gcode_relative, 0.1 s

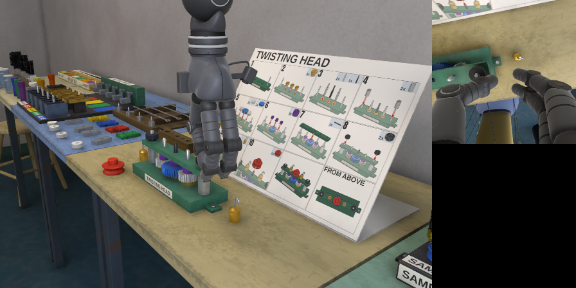R 603 -116 100, 1 -1 -100, -11 -99 0, 25, tips 0 -22 175, 15 25 178, -15 25 178. Base. Camera 316 -657 334, 46 83 -31, 88 -48 0

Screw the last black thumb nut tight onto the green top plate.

G91 G1 X-1.9 Y6.6 Z0.1 A0.0 B0.0 C0.0 S28.7
M100 (thumb) 0.0 -0.9 0.4
